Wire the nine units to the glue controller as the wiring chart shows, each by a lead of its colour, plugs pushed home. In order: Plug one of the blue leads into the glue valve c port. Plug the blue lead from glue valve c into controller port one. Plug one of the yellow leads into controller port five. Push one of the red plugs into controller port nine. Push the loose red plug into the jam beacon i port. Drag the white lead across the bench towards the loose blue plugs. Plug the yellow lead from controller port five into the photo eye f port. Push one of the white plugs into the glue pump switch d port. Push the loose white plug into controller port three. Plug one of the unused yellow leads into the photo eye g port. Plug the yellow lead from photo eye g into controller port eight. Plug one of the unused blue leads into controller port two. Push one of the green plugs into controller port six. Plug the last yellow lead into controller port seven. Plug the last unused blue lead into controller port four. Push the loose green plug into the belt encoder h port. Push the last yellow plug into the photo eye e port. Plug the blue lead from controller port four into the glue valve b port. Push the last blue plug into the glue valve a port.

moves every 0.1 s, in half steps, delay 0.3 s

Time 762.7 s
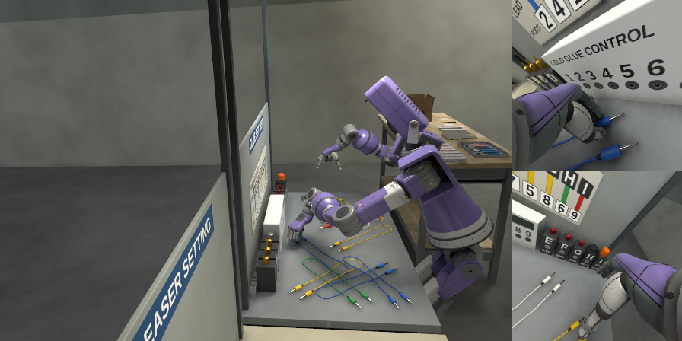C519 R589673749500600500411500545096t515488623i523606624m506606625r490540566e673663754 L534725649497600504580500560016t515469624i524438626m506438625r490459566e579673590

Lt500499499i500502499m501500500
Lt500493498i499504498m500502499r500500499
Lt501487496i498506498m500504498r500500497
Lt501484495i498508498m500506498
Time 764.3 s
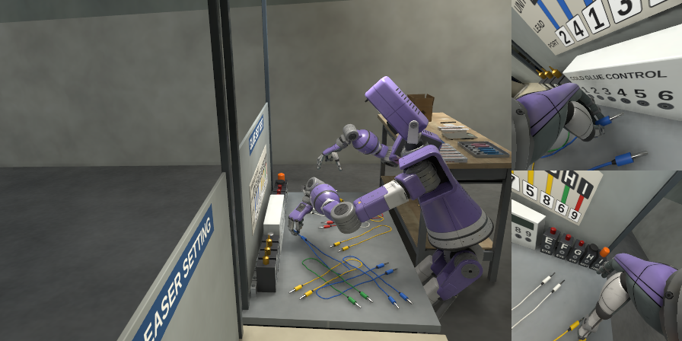C519 R589673749500600500411500545096t515488623i523606624m506606625r490540566e673663754 L534710646497600505577500564008t515465624i524442626m506443625r490458557e576669588

L496498370498432499500e492438433
L496500370500432497500e503454434
L494504381501436498500e509468440
L489514399500446500500e508472454
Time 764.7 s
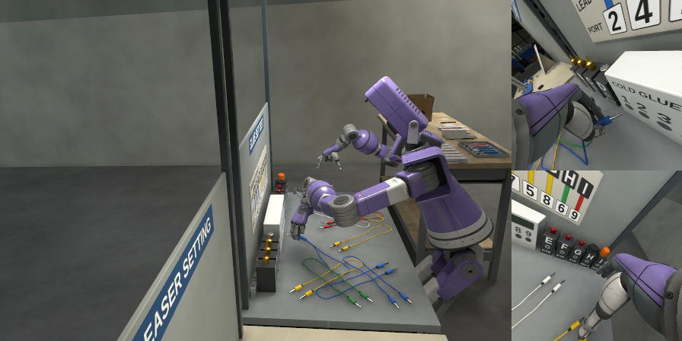C519 R589673749500600500411500545096t515488623i523606624m506606625r490540566e673663754 L533707623494600503545500589008t515465624i524442626m505443625r490457556e572656576

L485520429498462499500e504486477
L478524461498478499500e501500498
L478528486498490499500
L483522498
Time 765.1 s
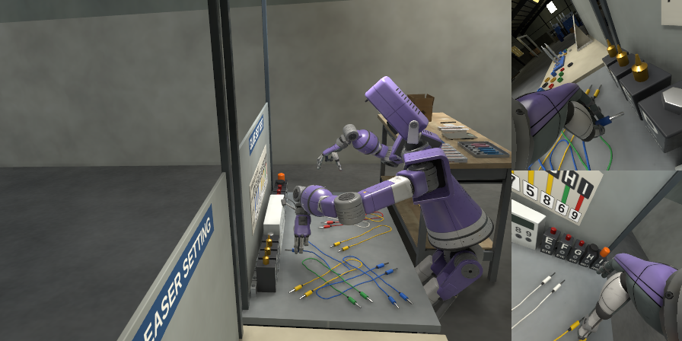C519 R589673748500600500411500545096t515488623i523606624m506606625r490540566e673663754 L531708600494600501504499600008t515465624i524442626m505443625r490457556e573648563

L490514499
L496506499
hold
hold
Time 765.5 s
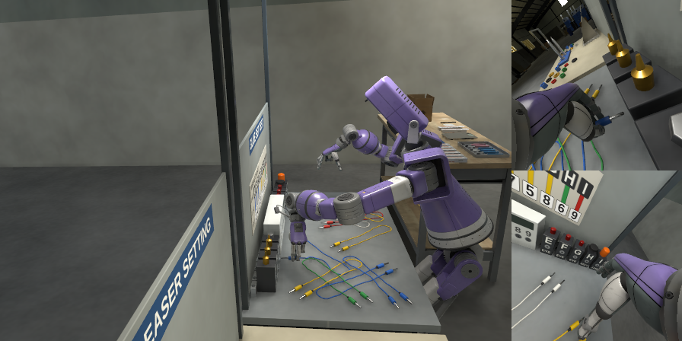C519 R589673749500600500411500545096t515488623i523606624m506606625r490540566e673663754 L527713596495600500496500600008t515465624i524442626m505443625r490457556e573649565

hold
L499500502502502501500
L496500502502504501500
L496500502502506501500
L496500502500506503500
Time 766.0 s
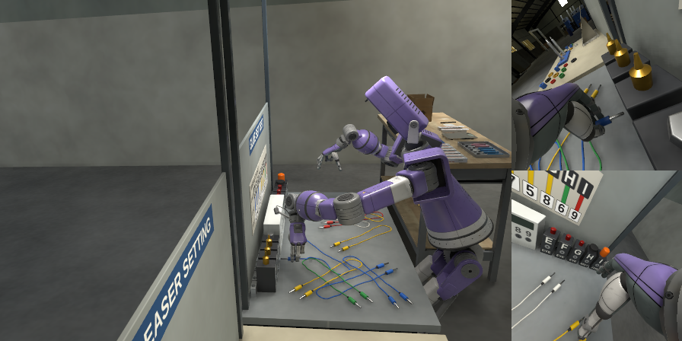C519 R589673749500600500411500545096t515488623i523606624m506606625r490540566e673663754 L527714596495600500496500600008t515465624i524442626m505443625r490457556e573649565

L493500502
L490500502500502500500
L490500502
L490500502
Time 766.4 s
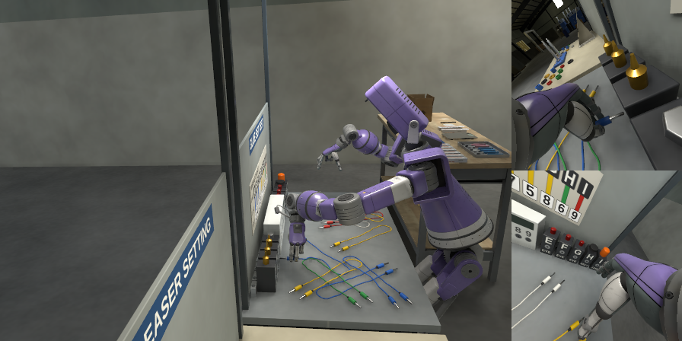C519 R589673749500600500411500545096t515488623i523606624m506606625r490540566e673663754 L526714597493600501500499600008t515465624i524442626m505443625r490457556e573649564

L490500502
L489500501
L489500501
L489500501
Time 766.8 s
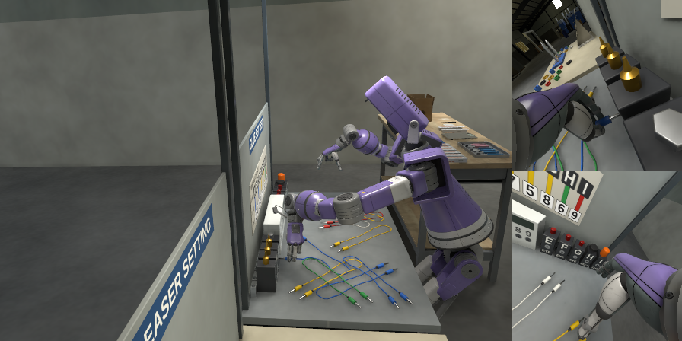C519 R589673749500600500411500545096t515488623i523606624m506606625r490540566e673663754 L524714597493600501501499600008t515465624i524441626m505443625r490457556e573649566

L487498502
L486498504
L487500502
L493500502
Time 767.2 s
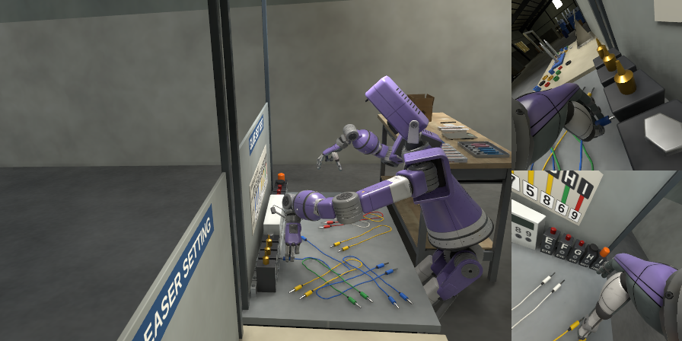C519 R589673749500600500411500545096t515488623i523606624m506606625r490540566e673663754 L522714597494600501501499600008t514465624i523441626m505443625r490457556e573649567

hold
hold
hold
Lt502482494i499511497m500508497
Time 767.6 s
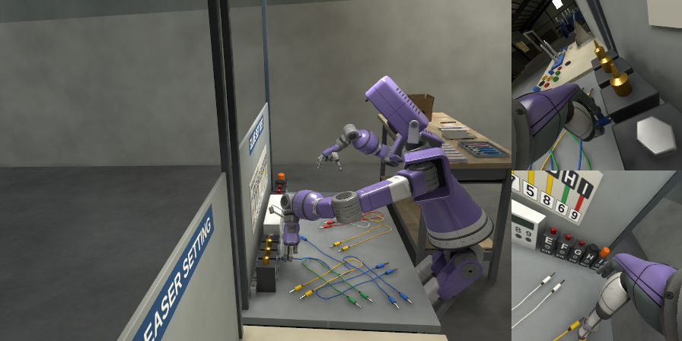C519 R589673749500600500411500545096t515488623i523606624m506606625r490540566e673663754 L521714597494600501501499600008t515465624i523441626m505443625r490457556e572649569

Lt504473489i498515494m500512494
Lt504470487i497517493m500514493
L494500500t504470486
L493500502i496517493
L489500504
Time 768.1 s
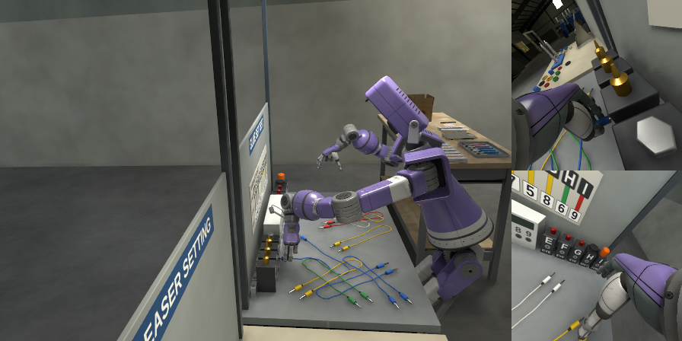C519 R589673749500600500411500545096t515488623i523606624m506606625r490540566e673663754 L521714597494600501501499600007t515464624i524441626m506443625r490457556e572649569

L488498505
L485498505
L481498507
L478498507
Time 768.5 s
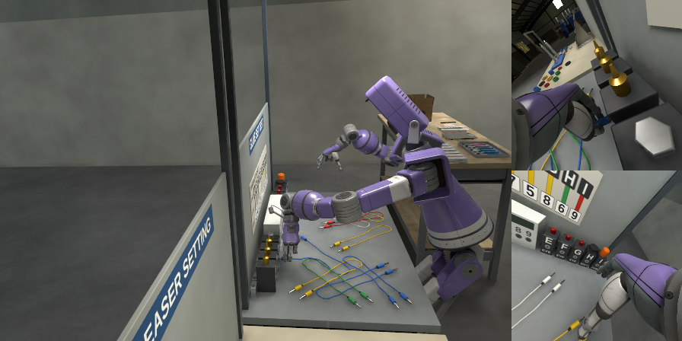C519 R589673748500600500411500545096t515488623i523606624m506606625r490540566e673663754 L520714597494600501501499600007t514464624i523441626m506443625r490457556e572649569

L479498506
L481498507
L481498507
L479498506
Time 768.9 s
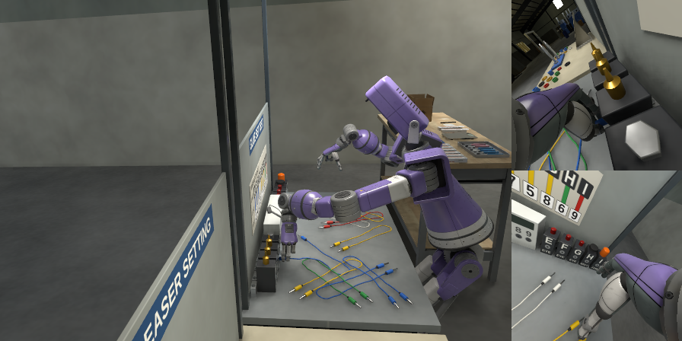C519 R589673748500600500411500545096t515488623i523606624m506606625r490540566e673663754 L518714598494600501500499600007t514464624i523441626m506442625r490457556e572649571

L478498507
hold
L481498507
L485498505
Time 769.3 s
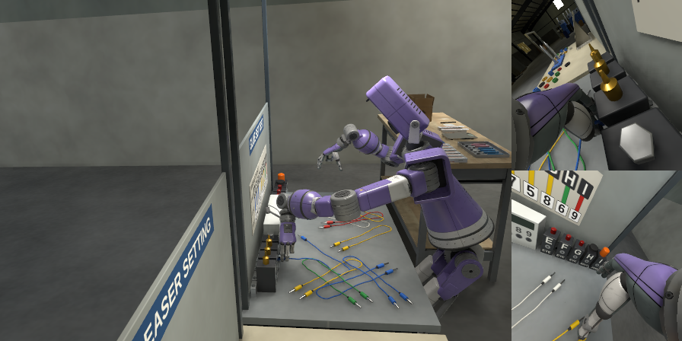C519 R590672748500600500411500545096t515488623i523606624m506606625r490540566e673663754 L517714598495600500500500600007t513463624i523441626m506442625r490457556e571649573

L490500505
L495500503
L495500503
hold
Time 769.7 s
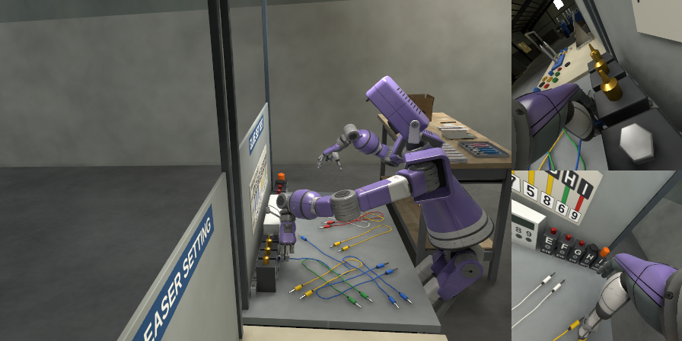C519 R589672748500600500411500545096t515488623i523606624m506606625r490540566e673663754 L517714598495600500500500600007t513463624i523441626m506442625r490457556e571649573

hold
L492498503t503482493i499511496m499509496
L493496505t500497499i500502499m500502499
L497490503t500501500i500499500m500499500
L502480504t500501500i499499500m501499500
L514468512502506501500t500502500i499499500m500499500e499480486
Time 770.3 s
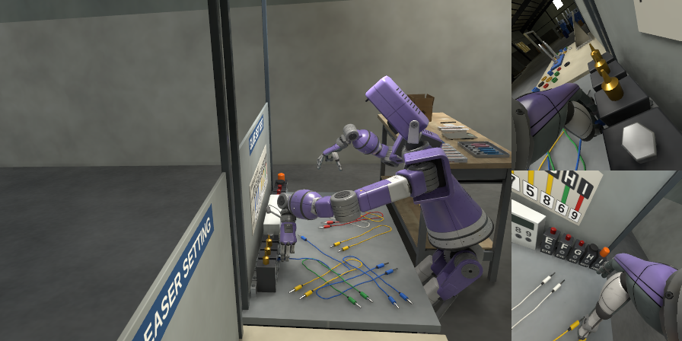C519 R589673749500600500411500545096t515488623i523606624m506606625r490540566e673663754 L517714598494600501500499600007t514464624i523441626m506442625r490457556e571649572

L527462523500512500500t500501500i499500500m500501499e499478486
L539470544498524499500t500506500i500495499m500496499r500501502e498486493
L542484568500536500500t501508500i501493499m500493500r500501505e496494507
L550494593500546500500i501494500r500501506e493498523
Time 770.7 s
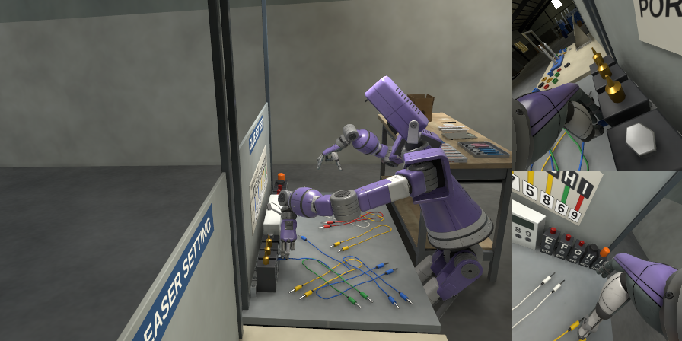C519 R589673749500600500411500545096t515488623i523606624m506606625r490540566e673663754 L518710599493600501502499600010t514465624i523439626m506440625r490457556e571647570

L554500606498552499500r500501506e492500538
L556504613498556499500t501502501r500501505e488488551
L554502615501558498500i500501500e487480558
L554504609500556497500e492490556
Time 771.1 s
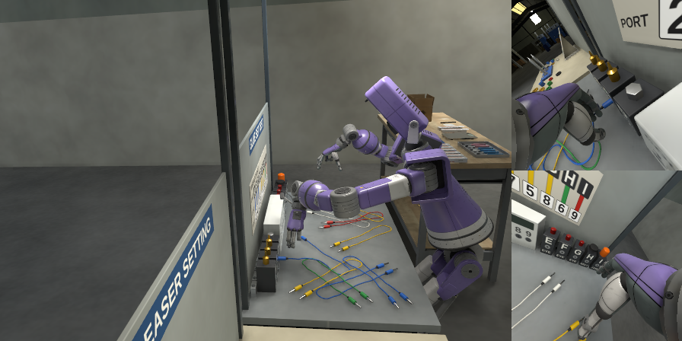C519 R589673749500600500411500545096t515488623i523606624m506606625r490540566e673663754 L528705613493600503528499596024t514472624i523433625m506434625r490459560e571645571

L552510600498550499500r500500501e496502557
L540516579500540500500e498506548
L529526559500530500500
L515532534501518498500
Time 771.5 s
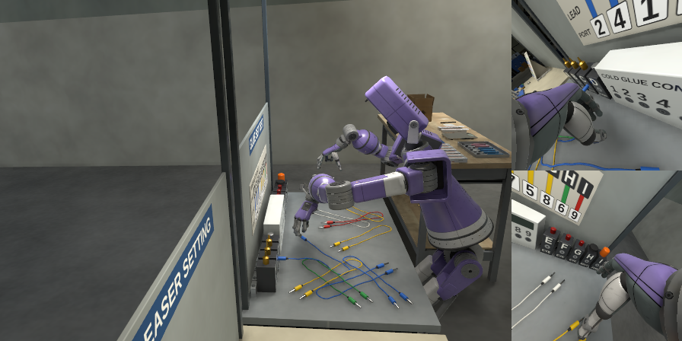C519 R589673749500600500411500545096t515488623i523606624m506606625r490540566e673663754 L540706638496600504565500576026t515474625i524433626m506433625r490460565e568643583

L507532514
L502526504502502501500
L502516501
L500508500500500500500
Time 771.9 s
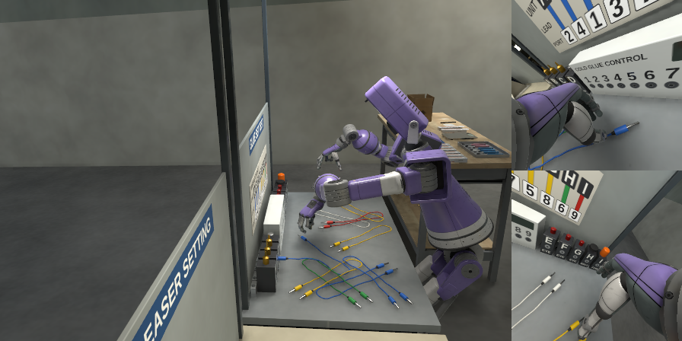C519 R589673749500600500411500545096t515488623i523606624m506606625r490540566e673663754 L547711651497600504581500559026t515474625i524433626m506433625r490460566e568645591

hold
hold
L495516509500498500500
L490532518
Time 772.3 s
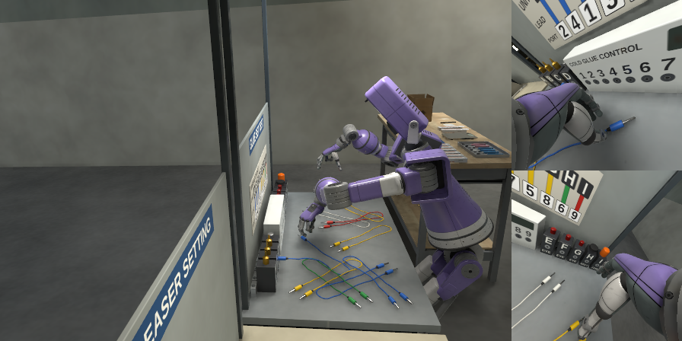C519 R589673749500600500411500545096t515488623i523606624m506606625r490540566e673663754 L547715652496600505581500558026t515474625i524433626m506433625r490460566e569648592

L491540516500498500500
L494538510500498500500t500496500i500504500m500503500e506514518
L496528505t500494500i500506500m500505500
L499516502t500494500i500506500m500505500
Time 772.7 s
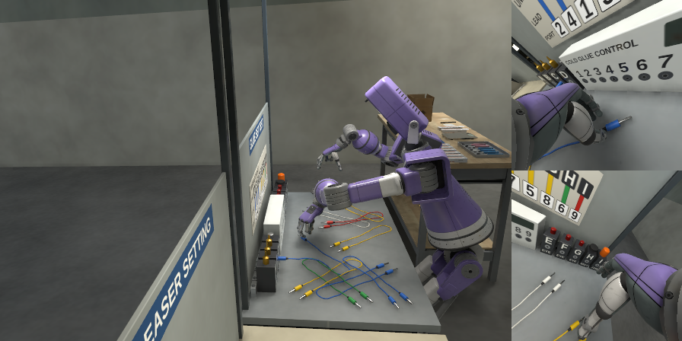C519 R589673749500600500411500545096t515488623i523606624m506606625r490540566e673663754 L546719654497600504581500559026t515474625i524433626m506433625r490460566e569650595

L500510500t500494500i500507500m500505500
Lt500494500i500507500m500505500
Lt500494499i500507499m500505500
L500504497t500499499i500501499m500505500
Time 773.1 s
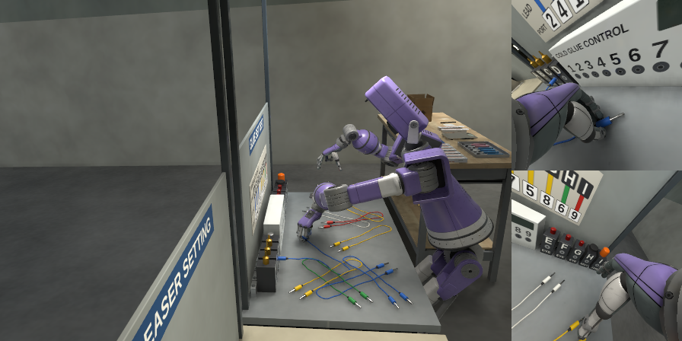C519 R589673749500600500411500545096t515488623i523606624m506606625r490540566e673663754 L545725655497600504580500560016t515469625i524438626m506437625r490460566e570653597

Lt500494498i499505498m500501499
Lt501487496i499507498m500502498r500500499
Lt502482495i498509498m500504498r500500497
Lt502481494i498509497m500505498
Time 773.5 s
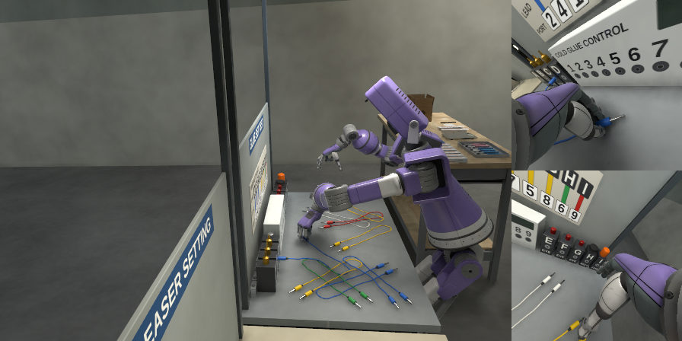C519 R589673749500600500411500545096t515488623i523606624m506606625r490540566e673663754 L545725655497600505580500560010t515468625i524443626m506442626r490460566e570653597

Lm500506498r500500497
Lm499506497r500500497
L500502500
L500490500i498510497r500500497
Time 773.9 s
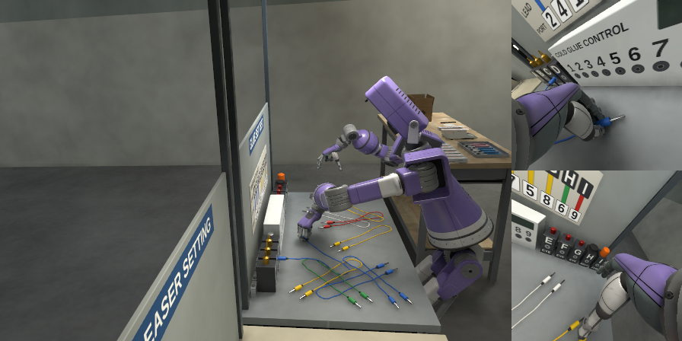C519 R589673749500600500411500545096t515488623i523606624m506606625r490540566e673663754 L545725655496600505580500560008t514466625i524443626m507442625r490459563e570653597

L501474498
L500448497500498500500t502483495r500499497
L498428496500496500500
L496428486500482500500e492462491
